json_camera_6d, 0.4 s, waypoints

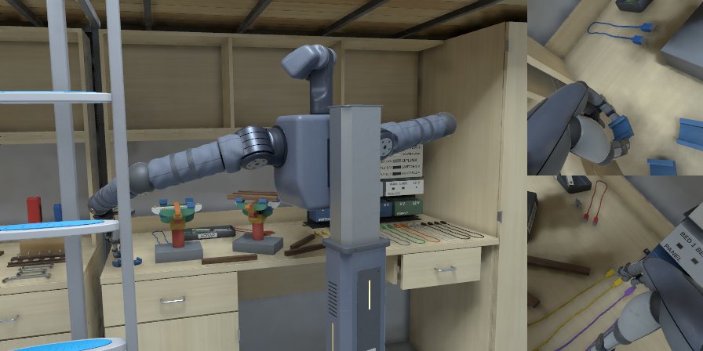R 322 114 1782, -8 99 -14, -67 5 74, 96, tips 15 -12 123, 21 106 124, 4 106 125, -13 107 122, -28 104 102. L -532 279 1572, 2 99 11, -5 11 -99, 15, tips 15 -25 124, 15 -66 126, 7 -44 69, -10 -40 62, -22 -40 56. Base. Camera 478, -2 -99 -11
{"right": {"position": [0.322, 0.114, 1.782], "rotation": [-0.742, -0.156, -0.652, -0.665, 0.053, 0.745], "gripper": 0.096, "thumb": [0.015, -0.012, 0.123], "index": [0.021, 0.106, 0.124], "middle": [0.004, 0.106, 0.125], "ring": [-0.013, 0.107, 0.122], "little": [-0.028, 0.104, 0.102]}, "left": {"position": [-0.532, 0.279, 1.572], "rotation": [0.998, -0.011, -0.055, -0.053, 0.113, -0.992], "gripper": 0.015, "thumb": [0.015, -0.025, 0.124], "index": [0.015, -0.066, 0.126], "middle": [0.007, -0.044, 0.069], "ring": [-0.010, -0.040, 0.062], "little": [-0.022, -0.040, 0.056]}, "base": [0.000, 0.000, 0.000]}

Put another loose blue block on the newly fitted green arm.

{"right": {"position": [0.322, 0.114, 1.781], "rotation": [-0.742, -0.156, -0.652, -0.665, 0.052, 0.745], "gripper": 0.096, "thumb": [0.015, -0.012, 0.123], "index": [0.021, 0.106, 0.124], "middle": [0.004, 0.106, 0.125], "ring": [-0.013, 0.107, 0.122], "little": [-0.028, 0.104, 0.102]}, "left": {"position": [-0.527, 0.199, 1.561], "rotation": [0.999, -0.016, -0.042, -0.040, 0.121, -0.992], "gripper": 0.000, "thumb": [0.015, -0.028, 0.124], "index": [0.015, -0.063, 0.126], "middle": [0.007, -0.044, 0.069], "ring": [-0.010, -0.041, 0.062], "little": [-0.021, -0.040, 0.055]}, "base": [0.000, 0.000, 0.000]}
